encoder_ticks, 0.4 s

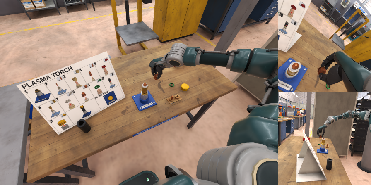R joints 98 75 -113 108 59 -46 48, 539 -324 164, -1 0 -100, 100 0 -1, 17, tips 15 30 124, 24 62 126, 6 62 126, -10 42 58, -22 41 53. Torso joints 764. Base. Head -24 53. Camera 121 -36 657, 55 -24 -80, -40 -92 0
3160,2899,757,3282,2722,1523,2592,17,15,30,124,24,62,126,6,62,126,-10,42,58,-22,41,53,764,0,0,2048,1779,2647

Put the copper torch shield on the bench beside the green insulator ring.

3057,2852,701,3125,2684,1705,2589,2,15,40,122,23,57,124,6,57,124,-10,43,56,-22,42,51,763,0,0,2048,1779,2646
